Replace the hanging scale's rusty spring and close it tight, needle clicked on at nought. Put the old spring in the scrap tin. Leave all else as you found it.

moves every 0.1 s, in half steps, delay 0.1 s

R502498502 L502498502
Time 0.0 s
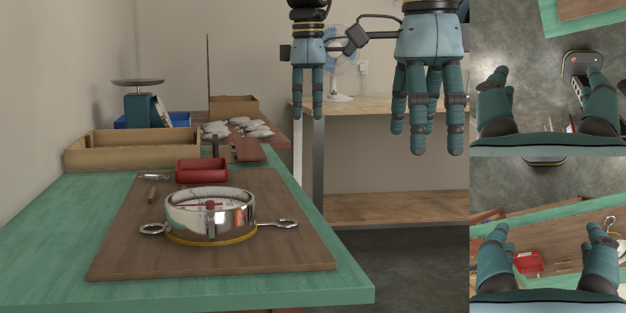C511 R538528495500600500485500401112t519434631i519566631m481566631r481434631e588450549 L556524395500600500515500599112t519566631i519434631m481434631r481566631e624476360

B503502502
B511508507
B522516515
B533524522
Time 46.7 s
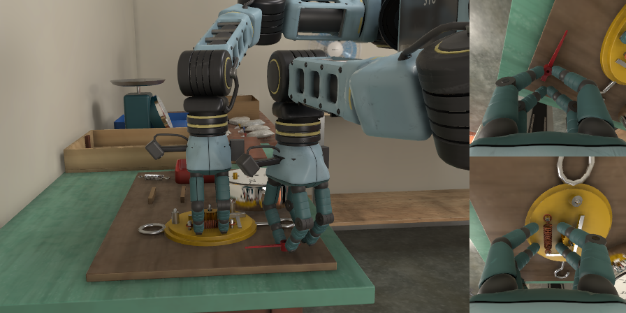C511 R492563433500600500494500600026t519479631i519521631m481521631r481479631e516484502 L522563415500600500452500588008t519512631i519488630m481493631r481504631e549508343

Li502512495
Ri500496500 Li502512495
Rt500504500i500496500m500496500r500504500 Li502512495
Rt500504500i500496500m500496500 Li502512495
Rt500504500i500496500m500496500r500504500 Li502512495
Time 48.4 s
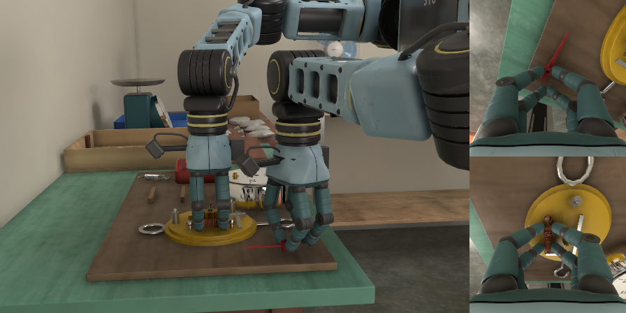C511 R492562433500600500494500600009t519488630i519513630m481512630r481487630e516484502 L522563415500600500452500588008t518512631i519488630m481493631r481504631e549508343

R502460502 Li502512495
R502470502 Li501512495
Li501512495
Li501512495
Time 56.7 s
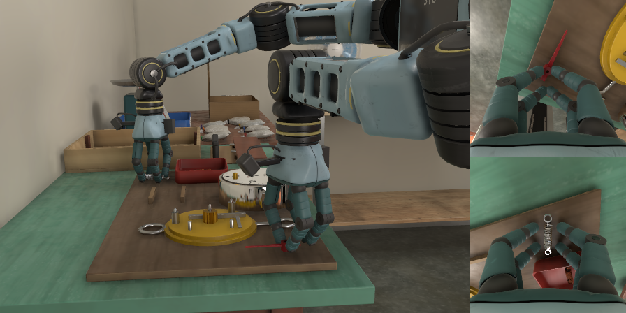C511 R457566521500600500523500597026t519479631i519521631m481521631r481480631e525486546 L522563415500600500452500588008t519512630i519487630m481493631r481504631e549508343

Rr500505500
Rt500505500i500495500m500495500r500506500
Rt500506500i500494500m500494500r500505500
Rt500506500i500494500m500494500r500505500
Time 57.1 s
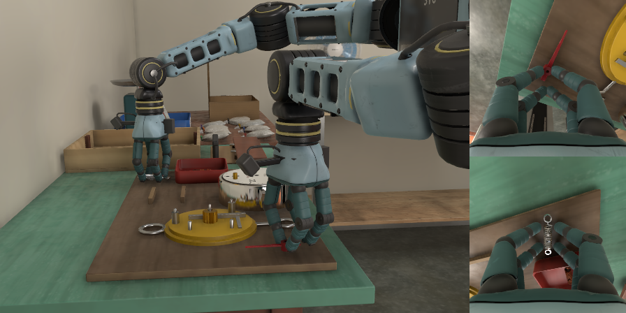C511 R457565521500600500523500597014t519485631i519516631m481516631r481486631e525486546 L522563415500600500452500588008t519512630i519487630m481493631r481504631e549508343

Rt500506500i500494500m500494500r500506500
Rt500502499i500497499m500496499r500503499
Rt500505497i500491496m500491496r500508496
Rt500508496i500486494m500486494r500513494
Rt500509496i500486494m500485494r500514494
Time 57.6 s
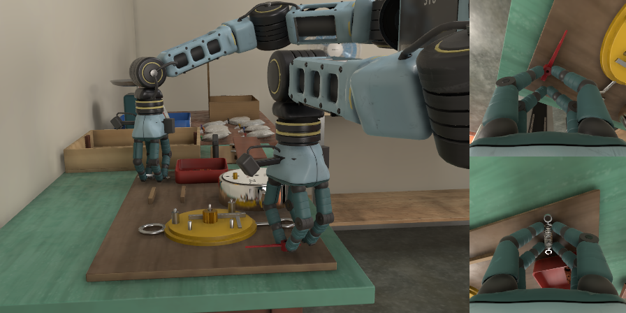C511 R457565521500600500523500597010t519488631i519514631m481514632r481488631e525486546 L522563415500600500452500588008t519512630i519487630m481493631r481504631e549508343

Rm500486494r500513494
R502500498
R502490498
R502480498 Lt500493497i500513494
R502466498
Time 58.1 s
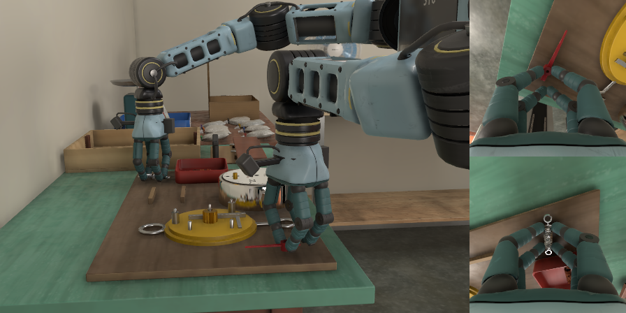C511 R457565521500600500523500597009t519488631i519513631m481514631r481489631e525486546 L522563415500600500452500588008t519512630i519487630m481493631r481504631e549508343

R504460501
R504468501
hold
hold
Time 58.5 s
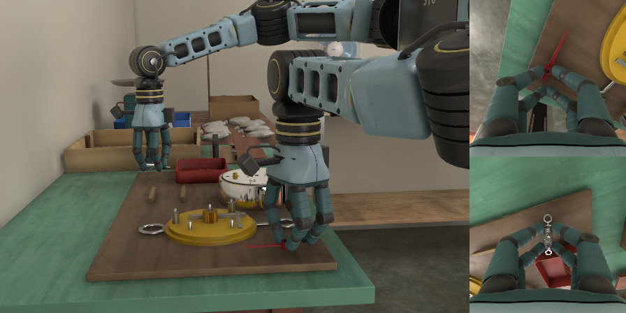C511 R457559521500600500523500597009t519488631i519513631m481514631r481489631e526483548 L522563415500600500452500588008t519512630i519488630m481493631r481504631e549508343

hold
R502466498
R505438491
R517432460500496500500
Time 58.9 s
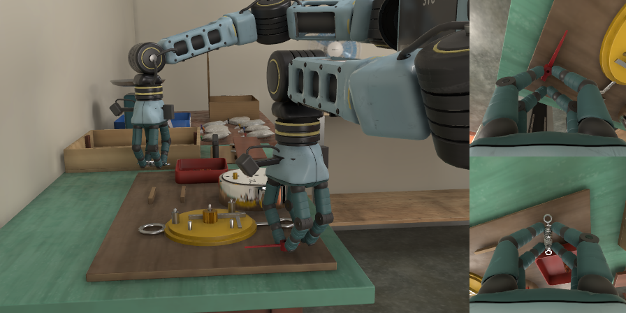C511 R457556521500600500523500597009t519488631i519513631m481514631r481489631e526483548 L522563415500600500452500588008t519512630i519488630m481493631r481504631e549508343

R532448428500494500500
R542470399500490500500e492478483
R548488383500490500500e486480472
R551496376500488500500
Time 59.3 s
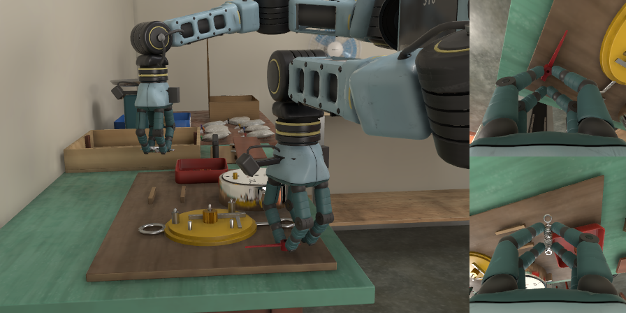C511 R462548508500600500519500598009t519488631i519513631m481514631r481489631e527478548 L522563415500600500452500588008t519512630i519488630m481493631r481504631e549508343

R553500376500488498500
R553498376498488498500
R551500376498488500500
R551498376498488500500
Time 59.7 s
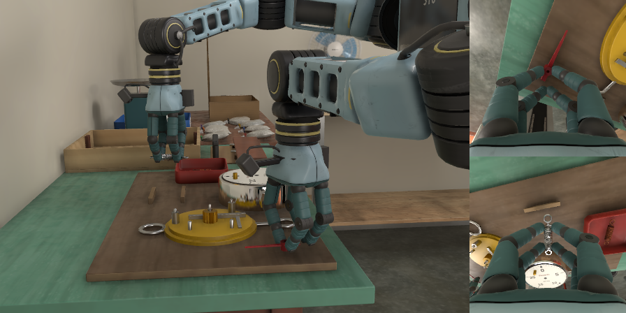C511 R472548483500600501511499599009t519488631i519513631m481514631r481489631e522475538 L522563415500600500452500588008t519512630i519488630m481493631r481504631e549508343

R551498376498488500500
R553498376498488500500e478492422
R551500376498488500500
R551498378500488500500
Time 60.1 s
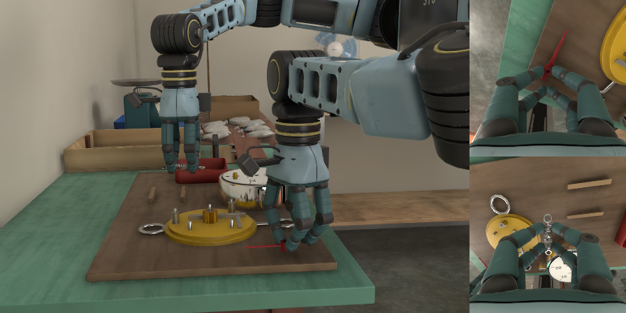C511 R481548460500600500503500600009t519488631i519513631m481514631r481489631e518474524 L522563415500600500452500588008t519512630i519488630m481493631r481504631e549508343

R551500378500488500500
R550508382498488500500
R547522391498490500500
R532540424
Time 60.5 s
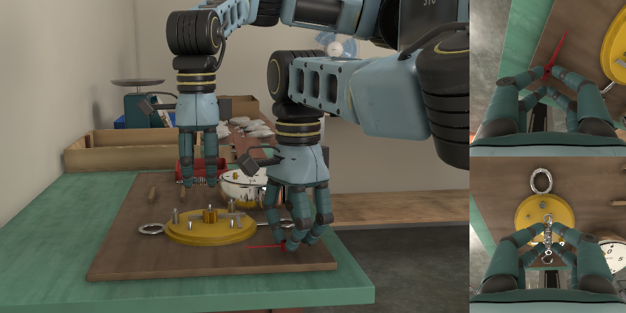C511 R489549441500600501497499600009t519488631i519513631m481514631r481489631e517475512 L522563415500600500452500588008t519512630i519488630m481493631r481504631e549508343

R519552460498496502500
R508542489
R502522500
hold
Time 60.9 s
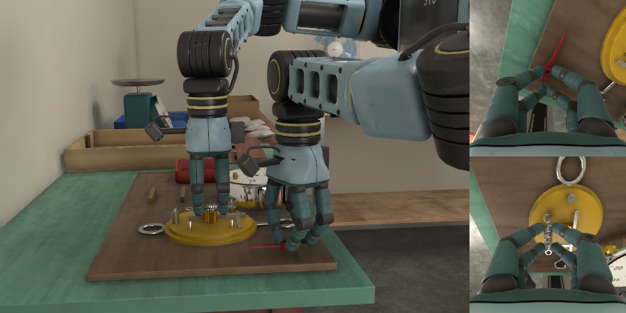C511 R492556433500600500494500600009t519488631i519513631m481514631r481489631e516480502 L522563415500600500452500588008t519512630i519488630m481493631r481504631e549508343

hold
hold
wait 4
R501498506
hold
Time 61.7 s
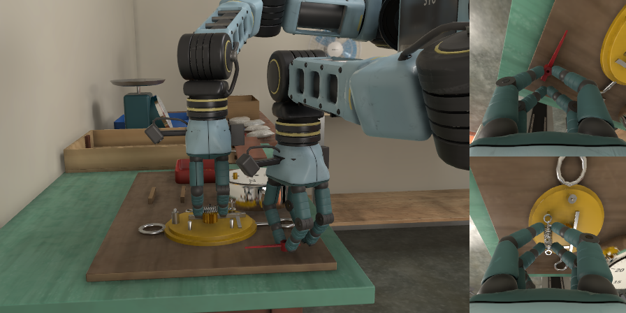C511 R492557433500600500494500600009t519488631i519513631m481514631r481489631e516480503 L522563415500600500452500588008t519512630i519488630m481493631r481504631e549508343

hold
hold
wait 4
R502510500t500507498i500486494
R500520498
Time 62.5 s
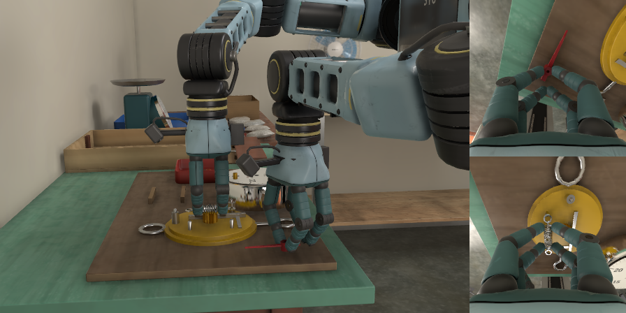C511 R492557433500600500494500600009t519488631i519513631m481514631r481489631e516480503 L522563415500600500452500588008t519512630i519488630m481493631r481504631e549508343

R500524498
R502520500
R504516503
R502514502t500506498i500490496m500490496r500510496
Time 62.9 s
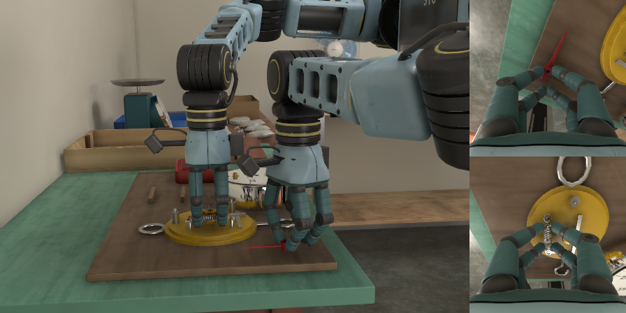C511 R491561433500600500494500600009t519488631i519513631m481513631r481488631e516482502 L522563415500600500452500588008t519512630i519488630m481493631r481504631e549508343

Rt500502499i500496499m500496499r500503499
R502504500t500499500i500501500m500501500r500499500
Rt500497500i500503500m500503500r500497500
Rt500495500i500505500m500505500r500495500
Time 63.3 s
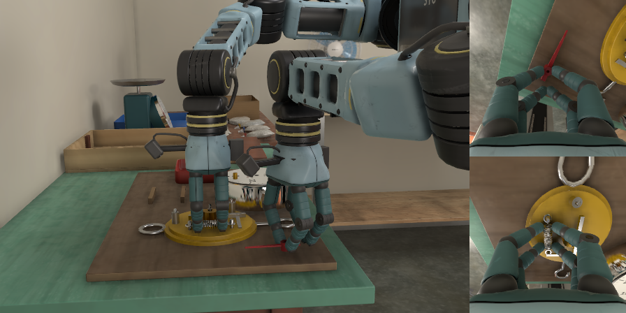C511 R491562433500600500494500600012t519486631i519514631m481514631r481487631e516483502 L522563415500600500452500588008t519512630i519488630m481493631r481504631e549508343

Rt500492500i500507500m500508500r500492500
Rt500495500r500494500
Ri500504500
Ri500501500m500502500r500499500
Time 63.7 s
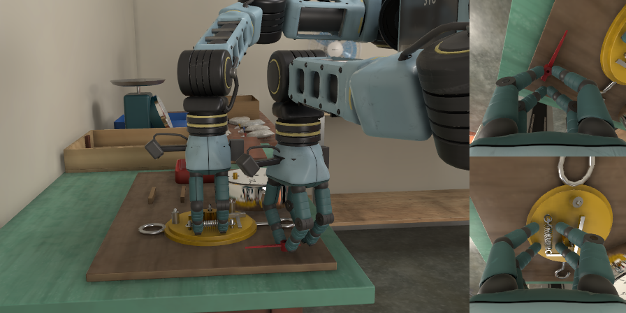C511 R491562433500600500494500600025t519480631i519521631m481522631r481480631e516483502 L522563415500600500452500588008t519512630i519488630m481493631r481504631e549508343

hold
hold
R502470502m500499500
R503442504500502500500t500504500i500495500m500494500r500504500
R506422513500510500500
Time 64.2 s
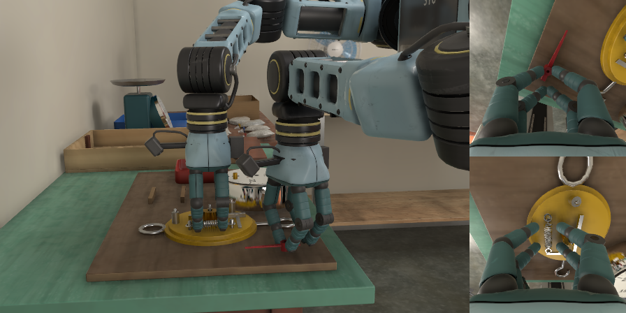C511 R491560433500600500494500600025t519480631i519521631m481522631r481480631e516483502 L522563415500600500452500588008t519512630i519488630m481493631r481504631e549508343

R510424530500522500500t500502499i500497499m500497499r500503499
R520446559500546500500t500506498i500492497m500492497r500509497e504454559
R528474589500572498500t500501500i500499500m500499500r500501500e507460582
R536494608500588498500e513464597
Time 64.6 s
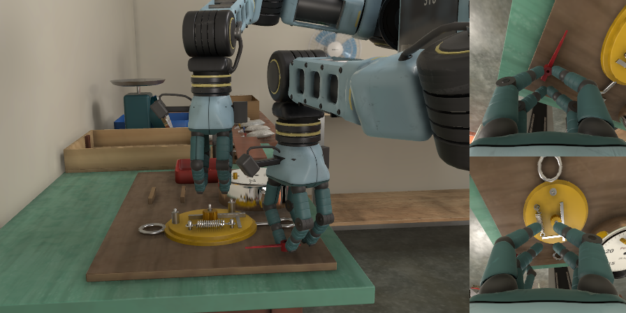C511 R494548439499600500513501599013t519485630i519514630m481515630r481486630e517475508 L522563415500600500452500588008t519512630i519488630m481493631r481504631e549508343

R539500614500594498500
R541502614500594498500
R540502610500592498500
R534502593502578498500
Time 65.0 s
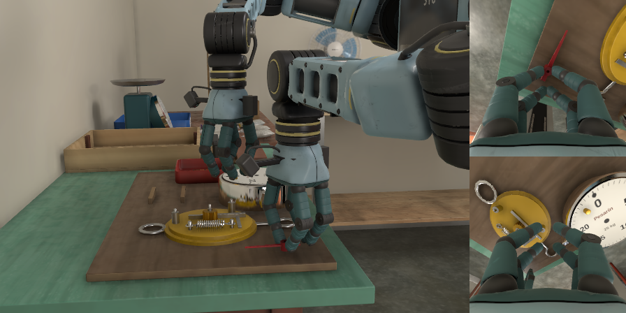C511 R501548462499600499570501572015t519484631i519515631m481516631r481484631e522468532 L522563415500600500452500588008t519512630i519488630m481493631r481504631e549508343

R525502572502560498500
R515502542502536498500
hold
hold
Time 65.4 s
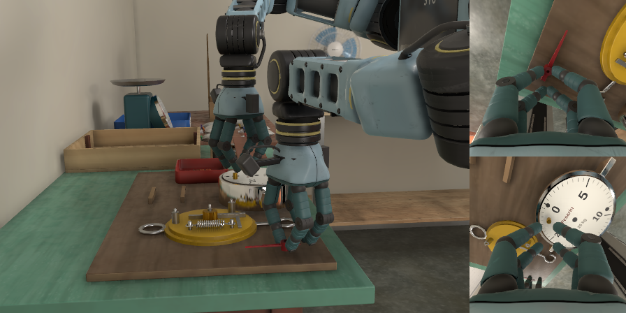C511 R504548471500600499586501550015t519484631i519516631m481516631r481484631e525467539 L522563415500600500452500588008t519512630i519488630m481493631r481504631e549508343

hold
hold
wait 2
R504510501
R504522501
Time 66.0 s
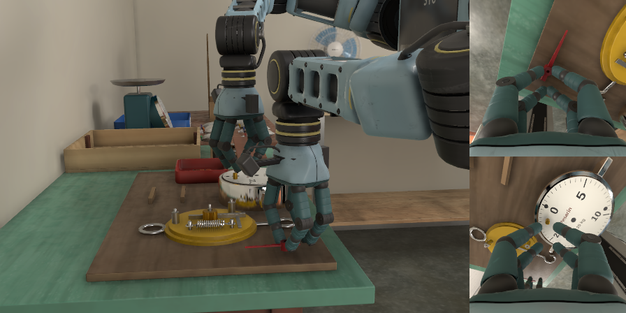C511 R504549471500600500587500550015t519484631i519516631m481516631r481484631e525467540 L522563415500600500452500588008t519512630i519488630m481493631r481504631e549508343

R504528501
R502526500
R502516500
hold
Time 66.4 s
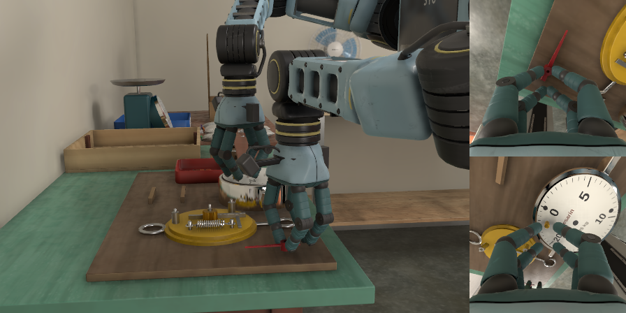C511 R504553471500600500587500550015t519484631i519516631m481516631r481484631e524468539 L522563415500600500452500588008t519512630i519488630m481493631r481504631e549508343

hold
Rt500505500i500495500m500495500r500505500
hold
Rt500505500i500495500m500495500r500505500
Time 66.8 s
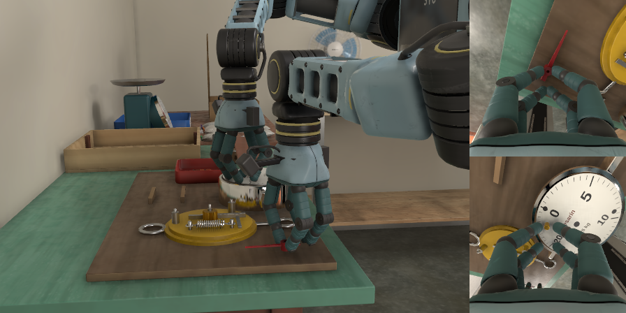C511 R504554471500600500587500550012t519486631i519514631m481514631r481486631e524469539 L522563415500600500452500588008t519512630i519488630m481493631r481504631e549508343

Rt500506500i500495500m500495500r500505500
Rt500501500i500497500m500495500r500505500
Ri500499500m500495500r500505500
Ri500500499m500495500r500505500
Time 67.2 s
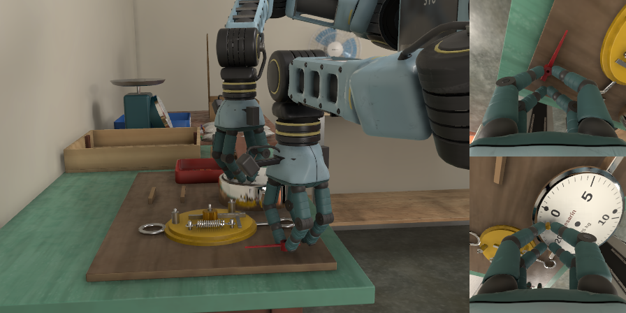C511 R504554471500600500587500550006t519489632i519511632m481508631r481492631e524469539 L522563415500600500452500588008t519512630i519488630m481493631r481504631e549508343

Rt500506498i500494497m500496498r500504498
Rt500509497i500489496m500492496r500508496
Rt500511495i500485493m500488493r500512493
Rt500510496i500485494m500489494r500511494
hold
hold
Rt500509496 Li501512495
hold
R502500500
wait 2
R502498498503500496500
R500498498505500493500
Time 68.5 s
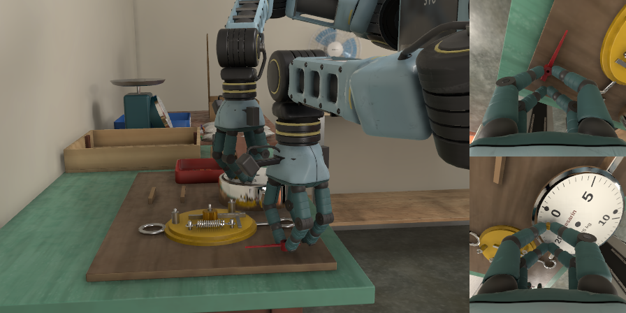C511 R504554471500600500587500550003t519491631i519510631m481506630r481494630e524469538 L522563415500600500452500588008t519512630i519488630m481493631r481504631e549508343

R500494498505500491500
R500492500503500492500
R502488500503500494500
R502484500
